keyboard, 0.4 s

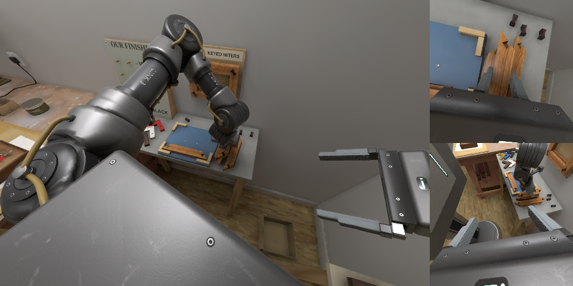R 216 266 112, -70 61 37, 37 -14 92, 110. L 59 535 427, 15 87 48, 95 0 -31, 36. Camera 609, 0 78 62, 100 0 0

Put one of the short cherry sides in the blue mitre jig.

L> a84 r1 w24 x36
